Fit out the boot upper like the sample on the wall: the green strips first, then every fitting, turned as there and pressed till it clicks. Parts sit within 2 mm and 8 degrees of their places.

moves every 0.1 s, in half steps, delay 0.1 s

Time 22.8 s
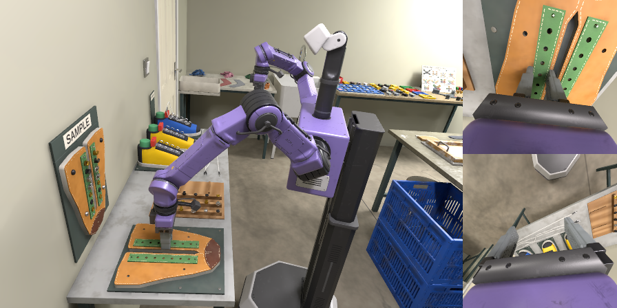C527 R537603582500600500476500403094e596574636 L463675424500600500504500400029e523562426

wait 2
L500498500
L500488500
L508474508500500500484
L520458521
L540456547e540458516
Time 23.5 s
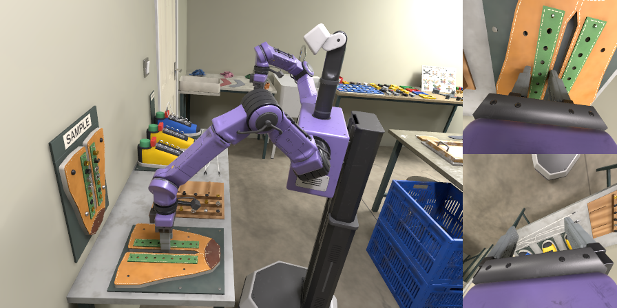C527 R537603582500600500476500403094e596574636 L463674424500600500504500400024e524561426

L564466574
L582482596
L593494605
L596498609
L596500611
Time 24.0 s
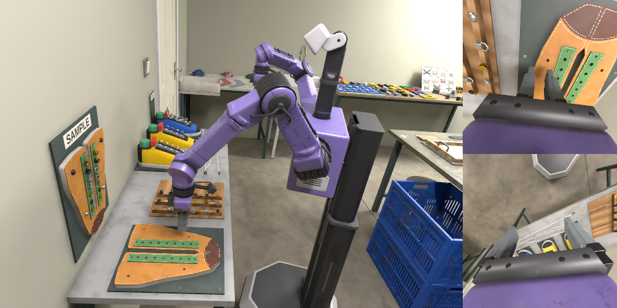C527 R537602582500600500476500403094e596574636 L475668439500600500504500400023e532551433

L596500609
L593500607
L584502595
L569504579
L551508557
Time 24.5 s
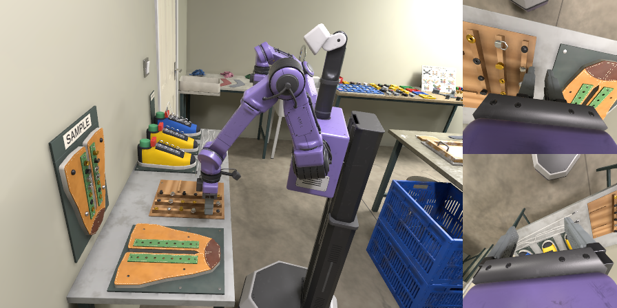C527 R537603582500600500476500403094e596574636 L494668461499600499504499400023e540544447

L530510533
L513512517
L504512507
L501510504
hold
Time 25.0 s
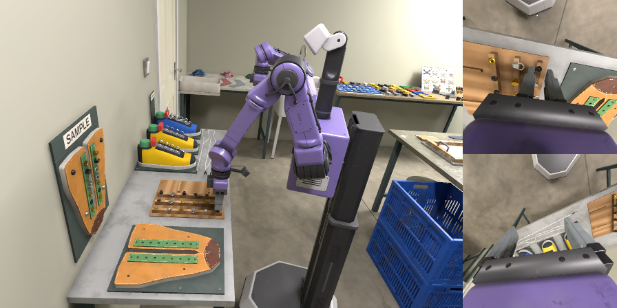C527 R537603582500600500476500403094e596574636 L501670468500600500504500400023e542543452

hold
hold
L500508500
L502514501
L502520501
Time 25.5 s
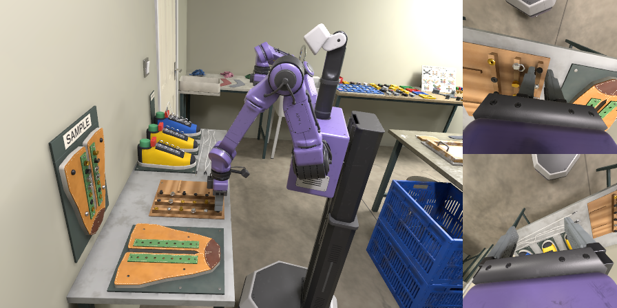C527 R537602582500600500476500403094e596574636 L501671468500600500504500400023e541543453

L501520502
L500518500
L500514500
L500510500
hold
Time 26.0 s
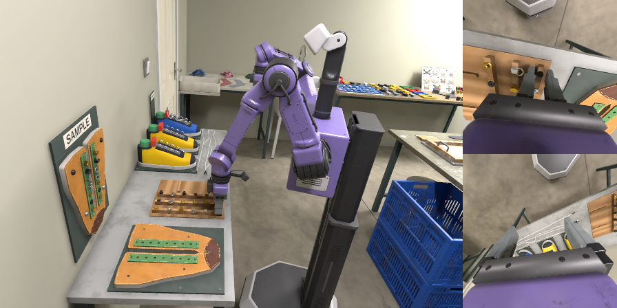C527 R537603582500600500476500403094e596574636 L501675469500600500504500400023e537545454

hold
hold
L500500500500500500477
hold
hold
hold
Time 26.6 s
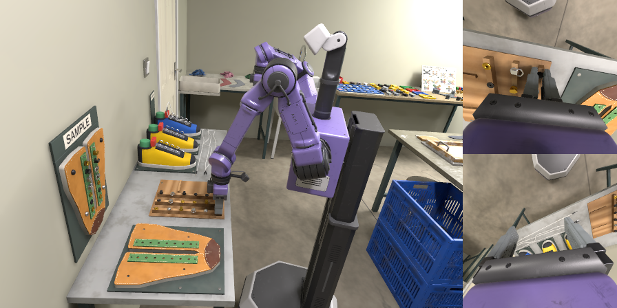C527 R537603582500600500476500403094e596574636 L501675469500600500504500400013e537545455

L500498500
L500494500
L500486500
L500472500
L499460496
L488458485
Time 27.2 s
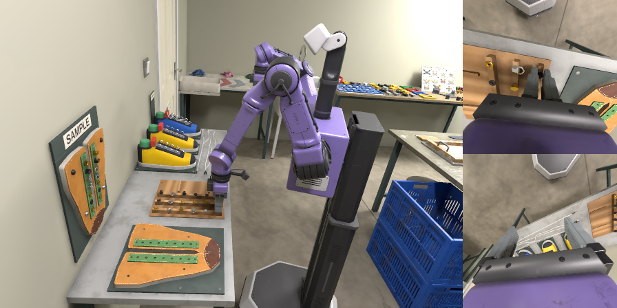C527 R537603582500600500476500403094e596574636 L501672469500600500504500400012e538544454

L474462466e521492457
L450474437e499504444
L430486409e482514434
L418496389500500500500e470522434
L412502381e463528433
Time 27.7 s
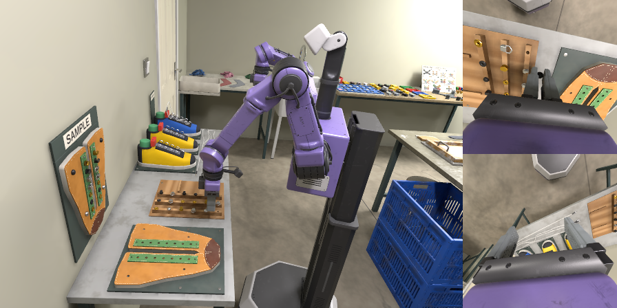C527 R537603582500600500476500403094e596574636 L493666458500600501504501400012e541543445

L411502379
L411502379
L409500379
L409500379
L409500378
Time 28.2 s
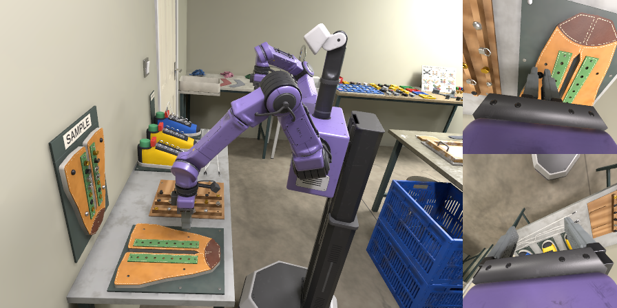C527 R537603582500600500476500403094e596574636 L474666434501600501504501400012e534551431

L409500378
L409500378
L410500381e458574451
L410500383e457580456
L416502390
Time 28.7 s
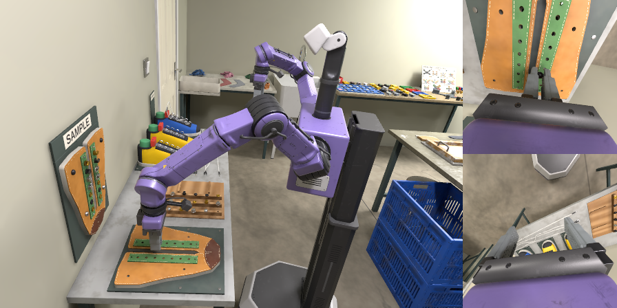C527 R537603582500600500476500403094e596574636 L456666409501600501504501400012e526563420

L427502406
L443506426
L462510452
L479516475
L491518490
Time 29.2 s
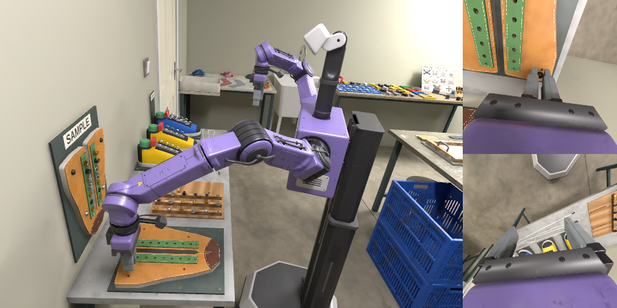C527 R537602582500600500476500403094e596574636 L444667392501600500504500400012e517578414

L495514497
L498510501
hold
hold
hold
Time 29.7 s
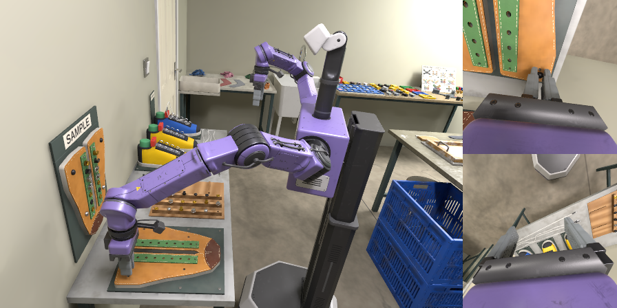C527 R537603582500600500476500403094e596574636 L443670391500600500504500400012e516581414

hold
L500508500
L500514500
L502518499
L500518500
L502518501
L501516502
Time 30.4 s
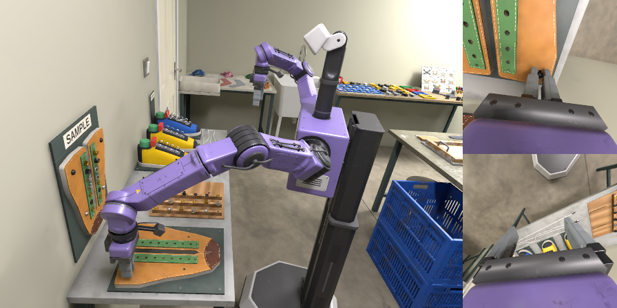C527 R537603582500600500476500403094e596574636 L443673391500600500504500400012e515582414

L500512500
L500508500
hold
hold
hold
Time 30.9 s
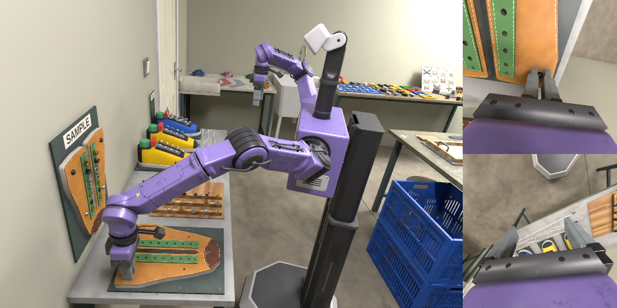C527 R537603582500600500476500403094e596574636 L443675391500600500504500400012e515583414

L500500500500500500510
L500500500500500500506
hold
hold
hold
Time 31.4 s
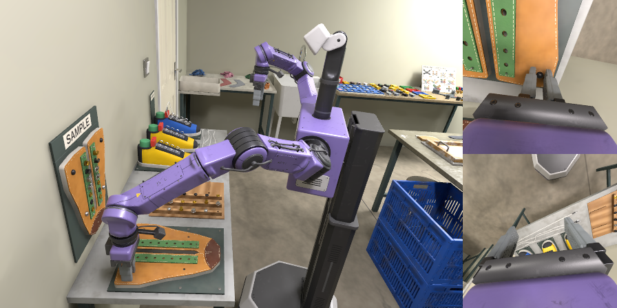C527 R537603582500600500476500403094e596574636 L443675391500600500504500400018e515583414

L500490500
L500482500
L500482500
L498488501
hold
hold
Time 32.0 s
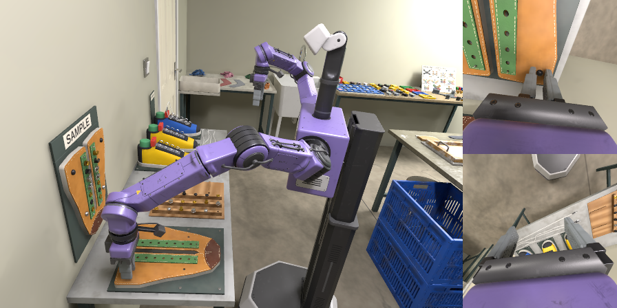C527 R537603582500600500476500403094e596574636 L443673391500600500504500400018e515582414

hold
L500500500500500500482
hold
hold
hold
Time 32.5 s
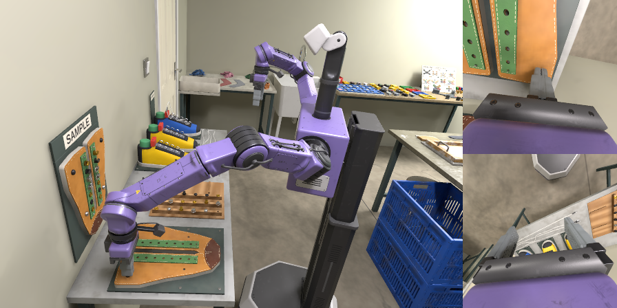C527 R537603582500600500476500403094e596574636 L443673391500600500504500400000e515582414

L500502500
L500510500
L500520500
L500524500
L500530500
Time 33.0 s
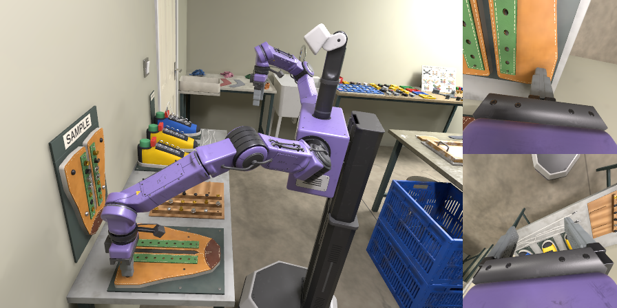C527 R538602582500600500476500403094e596574636 L443673391500600500504500400000e515583414

hold
L500528500
L500516500
L502506499
hold
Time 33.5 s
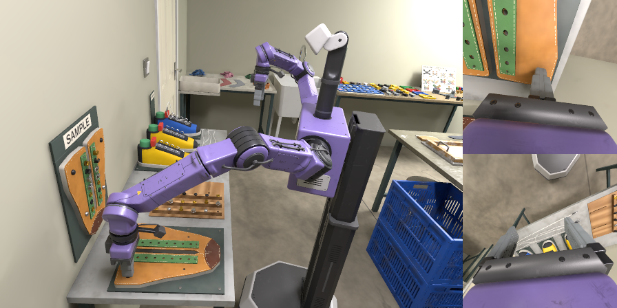C527 R538603582500600500476500403094e596574636 L443674391499600500504500400000e515583414

L500504500
hold
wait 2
L500498500
L501488504
L504474515
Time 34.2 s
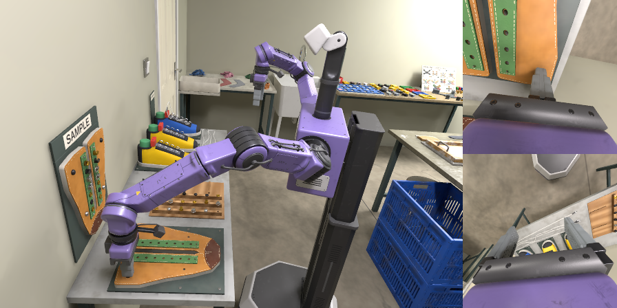C527 R537602582500600500476500403094e596574636 L443674391500600500504500400000e515583414

L511462532500500500523
L524466566
L535478598
L544490623
L549496634e522434544
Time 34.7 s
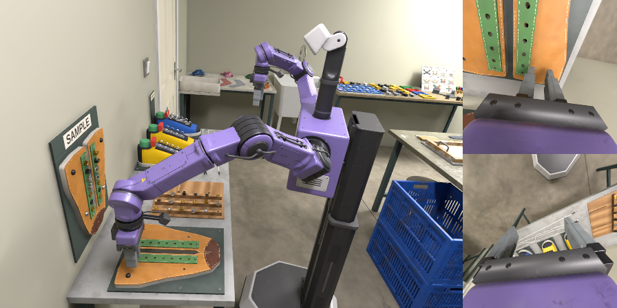C527 R537602582500600500476500403094e596574636 L446668400500600500504500400023e518574417

L550500638
L550500640
L550500640
L551500642
L551500642
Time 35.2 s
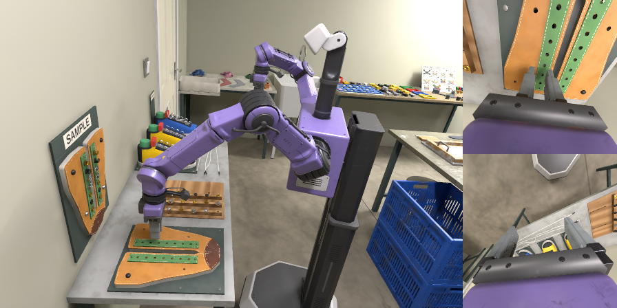C527 R537602582500600500476500403094e596574636 L455668428500600500504500400023e522561429

L550500640
L550500640
L550500640e513476571
L550500640
L550500640
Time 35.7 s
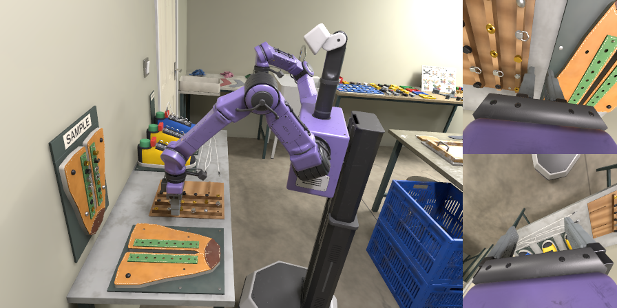C527 R537603582500600500476500403094e596574636 L465668458500600500504500400023e524554445

L547500636
L545500629
L538502610
L532504587
L519508555
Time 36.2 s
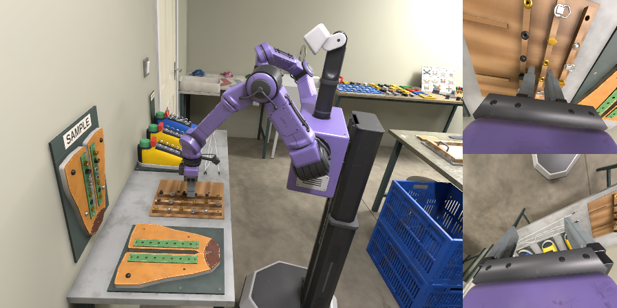C527 R537603582500600500476500403094e596574636 L475668485500600499504499400023e527552461

L510512530
L504512514
L501512504
hold
L500504500
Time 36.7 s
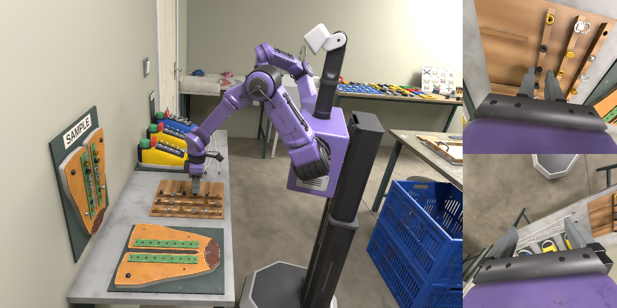C527 R537603582500600500476500403094e596574636 L477670492500600500504500400023e527553465

hold
hold
L500506500
L502514501
L502520501
L502522499
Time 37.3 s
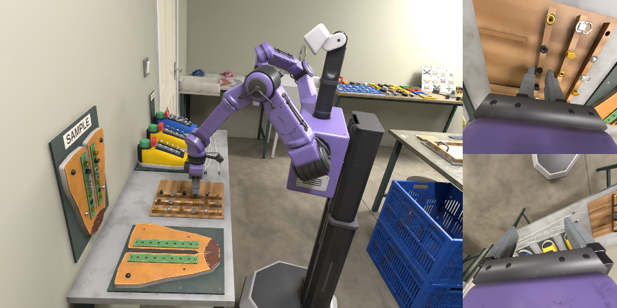C527 R537603582500600500476500403094e596574636 L478671493500600500504500400023e526553466

L500518500
L500514500
L500508500
L500506500
L500502500
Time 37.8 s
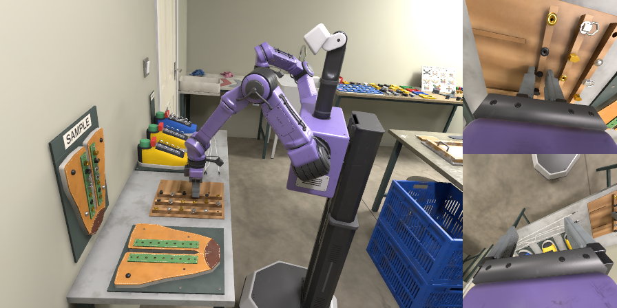C527 R537603582500600500476500403094e596574636 L478675493500600500504500400023e525555467

hold
hold
L500500500500500500477
hold
hold
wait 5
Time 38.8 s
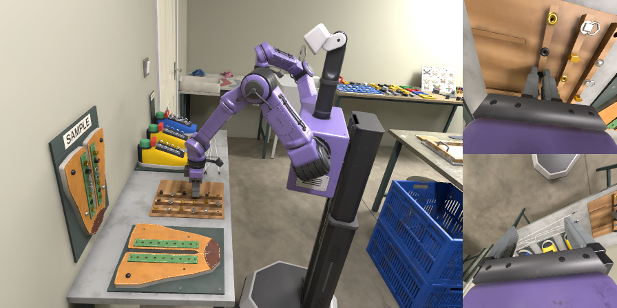C527 R537603582500600500476500403094e596574636 L478675493500600500504500400013e524555467

L500496500
L500490500
L500478500
L502466499
L495458491
L485458477
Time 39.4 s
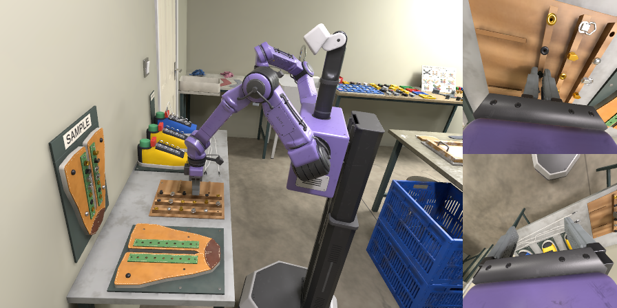C527 R537603582500600500476500403094e596574636 L478672493500600500504500400012e526554466

L469468453
L449482427
L433492404
L426498394e467522432
L425500390
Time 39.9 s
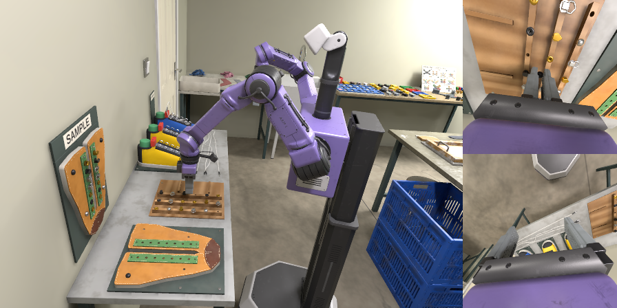C527 R537603582500600500476500403094e596574636 L471666482500600500504500400012e526553458

L424500388
L424500388
L424500388
L427500389
L428502393
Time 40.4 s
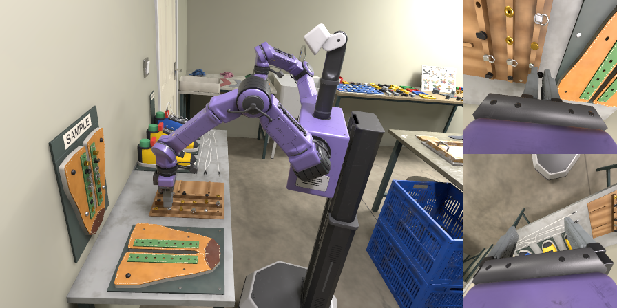C527 R537603582500600500476500403094e596574636 L455666460500600500504500400012e519559445

L435502404
L448504421
L462508444
L478514466
L490516484
